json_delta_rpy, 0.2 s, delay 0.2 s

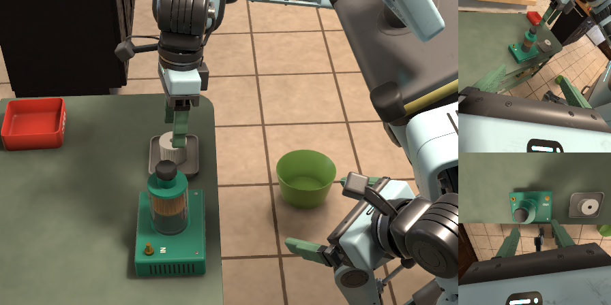R 501 37 1032, 12 12 -98, 13 -99 -11, 64. L 315 305 1089, 47 -70 -54, -73 -65 21, 110. Base. Camera 505 934 1786, -8 -74 -67, -99 11 0

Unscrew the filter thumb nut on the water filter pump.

{"right": {"position": {"x": 6.7, "y": 10.5, "z": -5.3}, "rotation": {"roll": -1.9, "pitch": 1.9, "yaw": -1.0}}}
